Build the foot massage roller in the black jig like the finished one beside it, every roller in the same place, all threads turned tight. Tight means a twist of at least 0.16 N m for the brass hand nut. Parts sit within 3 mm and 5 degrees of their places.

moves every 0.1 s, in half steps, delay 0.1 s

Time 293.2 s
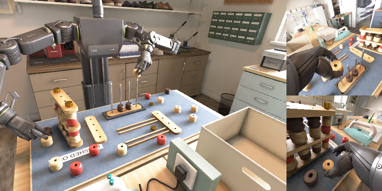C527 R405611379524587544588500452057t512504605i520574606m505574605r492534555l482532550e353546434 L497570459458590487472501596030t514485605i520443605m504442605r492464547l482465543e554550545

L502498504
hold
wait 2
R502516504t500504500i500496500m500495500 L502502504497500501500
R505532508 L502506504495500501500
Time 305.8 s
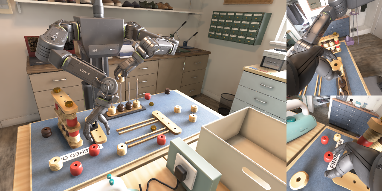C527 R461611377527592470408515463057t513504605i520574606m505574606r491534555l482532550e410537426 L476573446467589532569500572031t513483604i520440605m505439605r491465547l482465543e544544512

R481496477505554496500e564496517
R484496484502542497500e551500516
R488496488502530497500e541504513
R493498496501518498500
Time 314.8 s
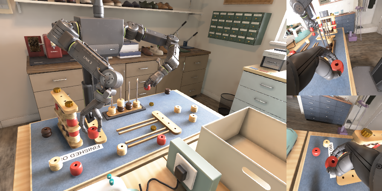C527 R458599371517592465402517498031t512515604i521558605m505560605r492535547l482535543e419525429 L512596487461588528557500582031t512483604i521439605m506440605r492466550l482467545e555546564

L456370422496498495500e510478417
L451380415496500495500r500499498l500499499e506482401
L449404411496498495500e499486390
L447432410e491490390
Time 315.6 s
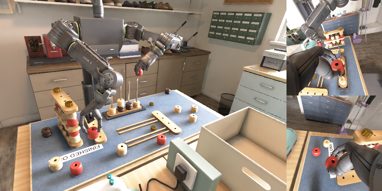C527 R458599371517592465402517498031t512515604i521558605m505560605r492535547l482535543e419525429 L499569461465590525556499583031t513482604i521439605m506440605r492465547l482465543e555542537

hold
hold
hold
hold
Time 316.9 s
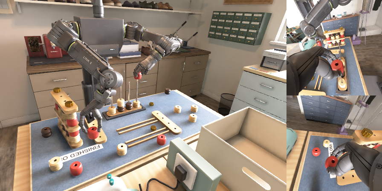C527 R458599371517592465402517498031t512515604i521558605m505560605r492535547l482535543e419525429 L498573459461588527556499583031t513483604i520439605m506440605r492465547l482465543e553544535

L498502503
hold
hold
hold
L497524501
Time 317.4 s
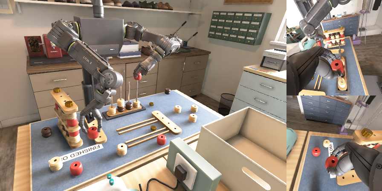C527 R458599371517592465402517498031t512515604i521558605m505560605r492535547l482535543e419525429 L498574459461588527556499583031t513482604i520439605m506440605r492465547l482465543e553545535

L497554501
L497590501
L499612502
L499626502e486550501
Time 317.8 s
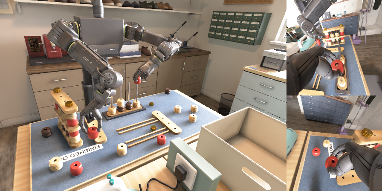C527 R458599371517592465402517498031t512515604i521558605m505560605r492535547l482535543e419525429 L498581459461588527556499583031t513483604i520439605m506440605r492465547l482465543e553548536

L498628503e484548500
L498608503
L498582503
L496548502
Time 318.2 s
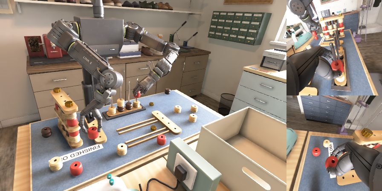C527 R458599371517592465402517498031t512515604i521558605m505560605r492535547l482535543e419525429 L498604459461588527556500583031t513483604i520439605m506440605r492465547l482465543e550558536

hold
hold
hold
hold
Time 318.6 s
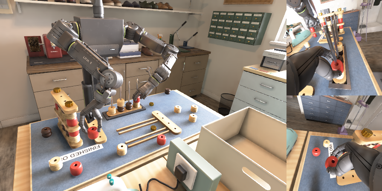C527 R458599371517592465402517498031t512515604i521558605m505560605r492535547l482535543e419525429 L498608459461588527556500583031t513483604i520439605m506440605r492465547l482465543e549559536

R503490514500492500500 L500498500t502484496i499509498m499507498
R509482524500482500500 Lt501500500i500501500m500501500
R516468543502466501500 L500498500t500501500i500499500m500499500
R524458557502452501500t502522495i497488497m501488495r500501500 L503498499t500501500i500498500m501498500
R531448570501442503500t502525493i497486496m501486494 L513496494t500501500i500498500m500498500
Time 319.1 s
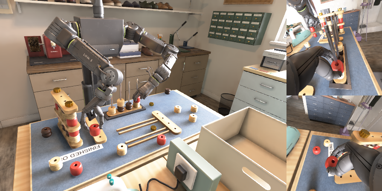C527 R460596376521592467402517486031t512515604i520558605m505560605r492535547l482535543e415518428 L498608459461588527556500583035t513485604i520438606m505438605r492465547l482465543e549559536

R534442576501434503500t502528492i498485496m500485494e471426506 L528492484t500502500i500497500m500497500
R536440580501432503500t503530491i498485495 L554490472500496500500t499507500i500493500m500492500r500500502l500502502
R538440581503430502500 L581490467500490500500t499510500i500489500m500489500r500501503l500501502
R539440582503430502500 L608496476500478500500i500492500r500501506l501502504
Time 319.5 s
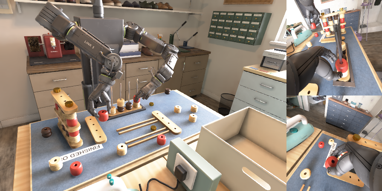C527 R466588387529593475412516455031t512515604i520557605m506560605r492536547l482535543e411509429 L503607456461588527556499583042t513488604i520434606m506434605r492465547l481465543e549559535

R539440582501430503500e475446515 L628504493499466502500r500501505
R535442582501430503500e475450515 L640508504499456502500r500500502
R529446583501430503500e468454514 L646512513499452502500r500500502l500500501
R520452584501430503500e463462511 L645512515500450500500l500500501
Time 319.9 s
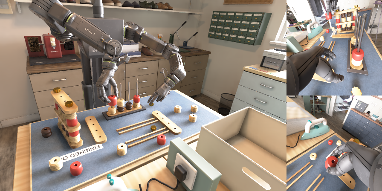C527 R474577402535593491441515421031t512515604i519557605m506559605r492536547l482535543e405497432 L525608453455587518538500593058t512496604i520426606m505426605r492466553l482467547e551557540

R510460585501430503500 L642512515500452500500l500500501
R495468586501428503500e442492496 L630512513500454500500r500500502l500500501
R485476587501428503500e433502490 L614510512500460500500l500500501
R473484588500430500500e428506492 L588506509500468500500l500500502
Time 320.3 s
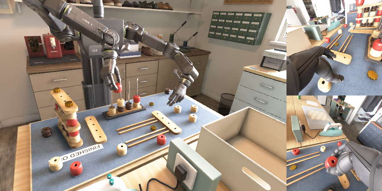C527 R476571417534594505477514404031t512515604i519557605m506559605r492536547l482535543e396493432 L549610455450587505511500599058t512496604i520426606m505426605r492466555l482467549e552557544

R464490588500430500500e429502497 L561504507500478500500
R457496584500434500500 L535502504500486500500
R455500578501440503500
R462502563501454503500
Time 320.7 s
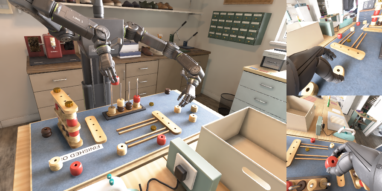C527 R471569430530594516512513402031t512515604i519557605m506559605r492536547l482535543e387493432 L559611456450586499499500600058t512496604i520426606m505426605r492466556l482467550e552557544

R472502546502466501500
R482502526500480500500
Rt503523494i499490497m500489496l500500499
R495500504t503521495
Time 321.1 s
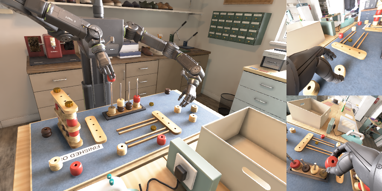C527 R466569439525594522534513407031t512515604i519557605m506559605r492536547l482535543e380494432 L560611456450586499498500600058t512496604i520426606m505426605r492466556l482467550e552557544

hold
hold
hold
hold
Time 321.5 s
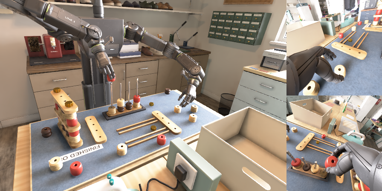C527 R465570440524594522536513407031t513515604i520558605m506560605r492536547l481535542e380494432 L560611456450587499498500600058t512496604i520426606m505426605r492466556l482467550e552557544

hold
hold
R498500499
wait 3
R496508502 L495514501t500497500i500502500m500503500
R496516502502500501500 L491530499t500495500i500504500m500505500
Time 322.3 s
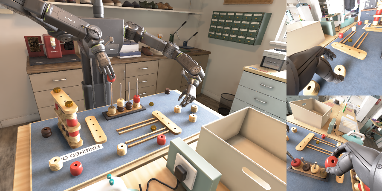C527 R466570439524594522536513407031t513515604i520558605m506560605r492536547l481535542e380495432 L560611456450587499498500600058t512496604i520426606m505426605r492466556l482467550e552557544

R496522502 L488542500t500495500m500505500
R497522501e512508496 L488544500t500495500i500504500m500505500
R497514501 L490536501501500498500t500495500i500504500m500505500
L493524500t500495500i500505500m500505500
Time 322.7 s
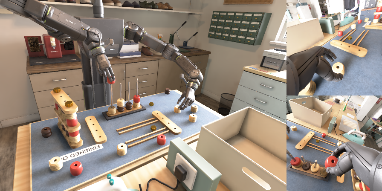C527 R465573439524594523535514407031t513515604i520558605m506560605r492536547l481535542e381496431 L559618455450586499498500600046t513490604i520431606m505432605r492466556l482467550e550560543

Lt500496500i500505500m500505500
R497500501 Lt500496500i500505500m500505500
R497500501 L496500502t500496500i500506500m500505500
Lt500501500i500506500m500501500
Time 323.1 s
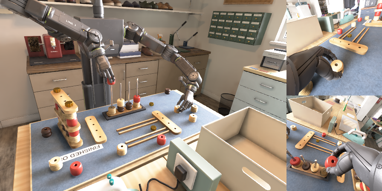C527 R465574439524594523535514407031t513515604i520558605m506560605r492536547l481535542e381496431 L558620455450587499498500600037t513486604i520436606m505438605r492466556l482467550e550561542

Li500506500m500499500
Lt501488498i499505498m500505498r500500499l500500499
R497512501e502518492 L499490502t502475494i498509497m499511496r500500497l501500498
R497538501e505546480 L499476502t502479496i499507498m500508498e506484501
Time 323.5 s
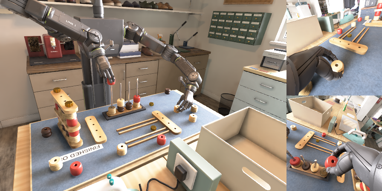C527 R465574439524594523535514407031t513515604i520558605m506560605r492536547l481535542e381497431 L558621456450587499498500600033t513485604i520440605m505440605r492466555l482467550e550561543

R497572501 L497456501t502479495i499510498m500509498r500500498l501500498e512474507
R497602501e518594466 L497434501t502479494i499511497m500510497r500500498l501500498
R497622501e520612467 L497422501r500500498
R496630502498500499500e521616473 L499416502t502477494i498512497m499511496r500500498l500500498
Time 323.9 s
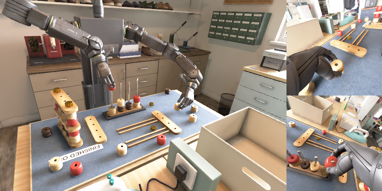C527 R465587439523594523536514408031t513514604i520558605m506559605r492536547l481535542e384511425 L558613456451587499498500600031t513483604i520440605m505440605r492466552l483467547e552556545

R496618502t502525493i499489497m499488495e520602482 L497422501t502474493i498514497m500512496r500500498l500500498
R496596502t502528492i499488497m499487495e509588489 L497436501t503471491i498515496m500513495r499500498l500500498
R496564502t503531490i498486496m499485494e499568495 L497456501t503470490i498516496m500514495r499500498l500500498
R497534501t502527492i498488497m499487495 Lr500499498
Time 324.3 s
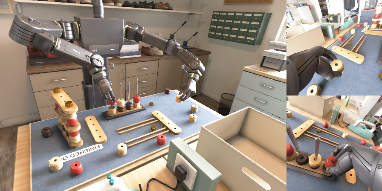C527 R465606439524595523536513407031t513515604i520557605m506559604r492536547l481535542e386526423 L558601456451587499498500600031t513483604i520440605m505440605r492466550l483467545e554551547

Rt502521495i498491498m499489496 Ll500499499
R497502501
R497500501t502523494i498490497
Rt501521495 Lr499499499l500499499
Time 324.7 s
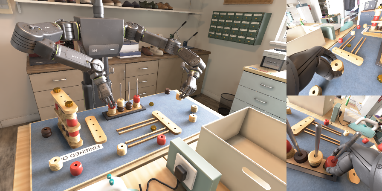C527 R465608439524595522536513407031t513515604i520558605m505559605r492536547l481535542e386529423 L558599456450587499498500600031t513483604i520440605m505440605r492465548l482466544e554551547

hold
Rt501523494
Rt502526493i499488497m500487495
Rt502529491i499487496m499486494
Rt502527492i499488497m499487495
Rt501521495i499491498m500489496
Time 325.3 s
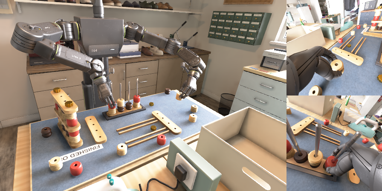C527 R465608439524595522536513407031t513515604i520558605m505559604r492536547l481535542e386529423 L558599456450587499498500600031t513483604i520440605m505440605r491464547l482465543e554551547

Rt501524494i498489497m500488496
Rt501522494i498490497m500489496 L496496500
Rt501521495
Rt500517496i499492498m500491497 L494496499
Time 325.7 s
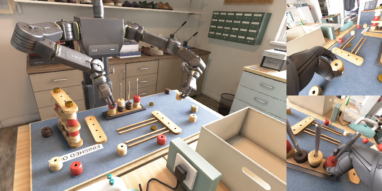C527 R465608439524595522535513407031t513515604i520558605m505559604r492536547l481535542e386529423 L558599455450587499498500600031t513483604i520440605m505440605r491464547l482465543e554551547

Rt500506499i500497499m500497499 L483488494498506499500
R496498500t500499500i500501500m500501500 L464478486498512499500
Ri500502500m500501500 L438462475498520499500
R494498499t500499500i500502500m500502500 L417448464501526498500
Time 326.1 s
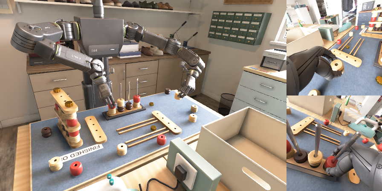C527 R465608439524595522535513407035t513512604i520559605m505561605r492536547l481535542e385528423 L553596453451587501504500600031t513483604i520440605m505440605r491464547l482465543e554550546

R486492496t500499500i500502500m500502500 L394434455501532498500
R473484491t500496500i500507500m500506500r500499501l500500501 L383426451499536497500
R455470482498498499500t500491500i500513500m500511500r500500503l500499503 L373424452498540499500e489480428
R443458475497498498500i500512500m500510500r500499504l501498505e415488514 L367426457498542499500e485478424
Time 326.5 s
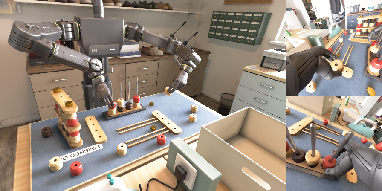C527 R462606438524595522536513407047t513508604i520567605m505567605r492536548l481535543e381527423 L535585445453588511523500597031t513483604i520440605m505440605r491464547l482465543e553548537

R451448466490492497500t500496500l500499503e413488517 L359432471499544497500e483478427
R466442459485490493500r500498504l500500501e426484519 L354440487499544497500e482482433
R483448462481488493500t500501500r500499504l500500501 L353452508499546497500
R494458471484490492500r500499503 L356464526498544499500
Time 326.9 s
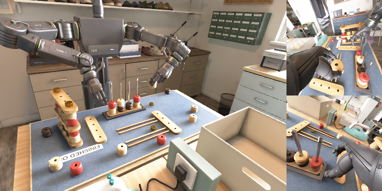C527 R455597431526595517541505409057t513504604i520574605m505573605r492534553l482534547e367524426 L511575442459588522548500588031t513483604i520440605m505440605r491464547l482465543e550544526

R500474484 L368476542498542499500
Rr500500501l500500501 L382488548499536502500
R500496500498498499500l500500501 L409494546499528502500
Rl501499503 L435500538499520502500
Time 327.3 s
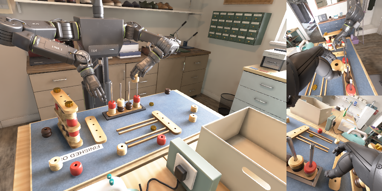C527 R455594429527595513543500410057t513504604i520574605m505573605r492534555l482533548e365523427 L493572448465589529564500577031t513483604i520440605m505440605r491464547l482465543e549545522

L464500525
L483500513
hold
Lt502471490
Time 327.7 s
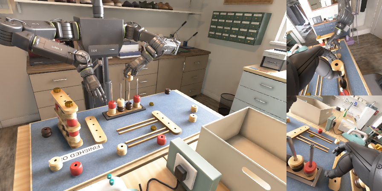C527 R455594428527595513544500410057t513504604i520574605m505573605r492534555l482532550e365523427 L487572452467589531569501572031t513483604i520440605m505440605r491464547l482465543e548546521

hold
hold
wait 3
R501498503 L502500504
hold
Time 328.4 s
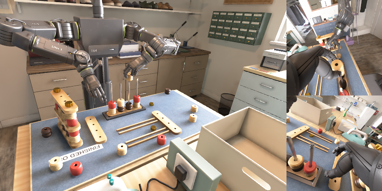C527 R455594428527595513544500410057t513504604i520574605m505573605r492534555l482532550e365523427 L487572452466589531569501572031t512483604i520440605m505440605r491464547l482465543e548546521

hold
R501498503 L500498504
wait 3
L498502503501500498500
L498506503
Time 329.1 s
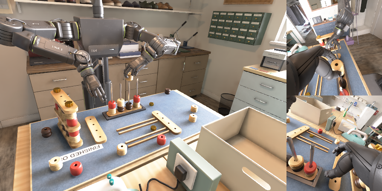C527 R455594429527595513544500410057t513504604i520574605m505573605r492534555l482532550e365523427 L487572452466589531569501572031t512483604i520440605m505440605r491464547l482465543e548546522

L498510503
L498512503
L498516503
L499518502
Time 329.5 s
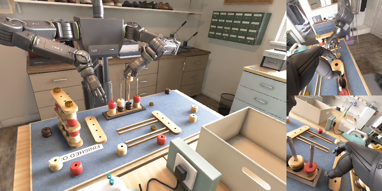C527 R455594429527595513544500410057t513504604i520574605m505573605r492534555l482532550e365523427 L487574452467589532569500572031t512483604i520440605m505440605r491464547l482465543e548547522

L499514502
hold
hold
hold
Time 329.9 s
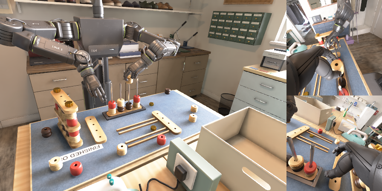C527 R455594429527595513544500410057t513504604i520574605m505573605r492534555l482532550e365523427 L487576452467589532569500572031t512483604i520440605m505440605r491464547l482465543e548548522

hold
L501518503e498504499
L501542503e497512501
L501572503
L501594503
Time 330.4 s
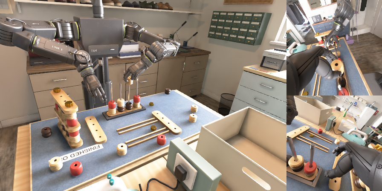C527 R455594429527595513544500410057t513504604i520574605m505573605r492534555l482532550e365523427 L487579452467589532569500572031t512483604i520440605m505440605r491464547l482465543e548548522

L498606503
L498604503
L498586503t504471490m499515494
L501564503
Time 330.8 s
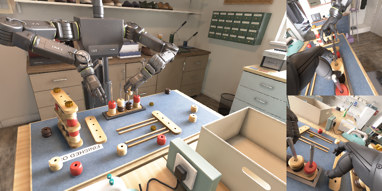C527 R455594429527595513544500410057t513504604i520574605m505573605r492534555l482532550e365523427 L487596452467589532569500572031t512483604i520440605m505440605r491464547l482465543e546556523

L501536503
hold
hold
hold
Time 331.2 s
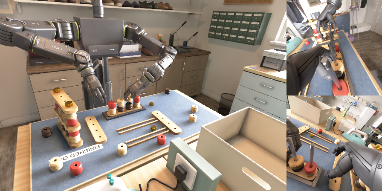C527 R455594428527595513544500410057t513504604i520574605m505573605r492534555l482532550e365523427 L487604452467589532569500572031t513483604i520439605m504440605r491464547l482465543e544560523

hold
Lt501485497i499508499m500508498
Lt500501500i500501500m500501500
L502498501i500499500m500499500
L503496499t500501500i500499500m500498500
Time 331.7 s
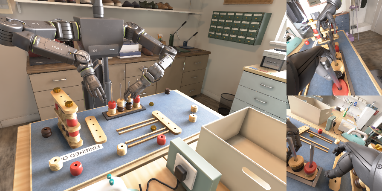C527 R455594428527595513544500410057t513504604i520574605m505573605r492534555l482532550e365523427 L487604452467589532569500572034t512485604i520438606m504439605r491464547l482465543e544560523

L513488489t500501500i500498500m500498500
L525476478t500502500i500497500m500498500
L549454464500494500500t500507500i500492500m500492500r500500502l500500502e502470480
L568432461501484498500t500510500i500489500m500489500r500501503l500501502
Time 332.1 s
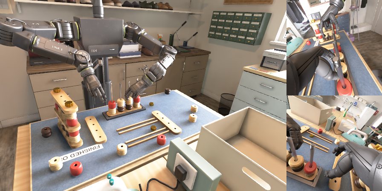C527 R455594429527595513544500410057t513504604i520574605m505573605r492534555l482532550e365523427 L490602450467589532569500572039t512487604i520435606m504436605r491464547l482465543e544559522

L583404471501466498500i500492499m501491500r501502504l501502505
L592384487500448500500t500504500r500501505l500501503
L595370501498438499500l500500503
L594368507498434499500r500499503l500500502
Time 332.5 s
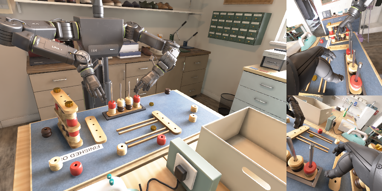C527 R455594428527595513544500410057t513504604i520574605m505573605r492534555l482532550e365523427 L506583445460589523548499588057t512496605i520426605m505426605r491466553l482467548e550548527

L586374508499436502500r500500502e534436564
L578386507499442502500e525440555
L560410505499454502500l501500501
L544434505500468500500
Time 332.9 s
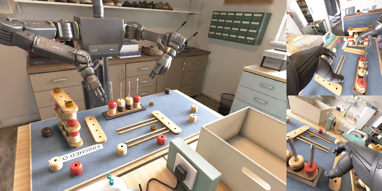C527 R455594429527595513544500410057t513504604i520574605m505573605r492534555l482532550e365523427 L519564445455589507516500599057t512496605i520426605m505426605r492466555l482467549e555538537

L524460503500482500500
hold
hold
hold
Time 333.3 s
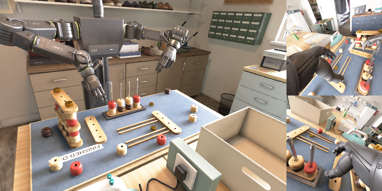C527 R456594429527595513544500410057t513504604i520574605m505573605r492534555l482532550e365523427 L522559445454589504508500600057t512496605i520426605m505426605r492466555l482467550e556536539

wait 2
R499488502e503488499 L498490503e501488498
R499472502e503474499 L498472503e499474497
R499454502e503456499 L499454502e499458497
R498442503e503446499 L499440502e499446497
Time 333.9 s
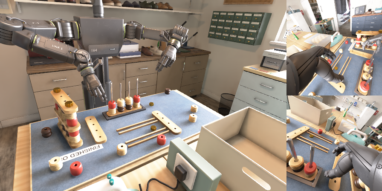C527 R456593429527595513544500410057t513504604i520574605m505573605r492534555l482532550e365522427 L522558445454589504508500600057t512496605i520426605m505426605r492466555l482467550e556534539

R498438503e503442499 L499440502e499442497
R499446502e504444498 L498446503e499444497
R499462502e505458499 L499462502e499458495
R499480502e505476499 L499480502
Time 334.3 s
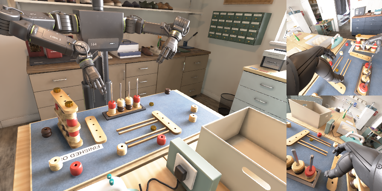C527 R456582429527595513544500410057t513504604i520574605m505573605r492534555l482532550e365510427 L522547445454589504508500600057t512496605i520426605m505426605r492466555l482467550e556523539

Re503492499
hold
hold
hold
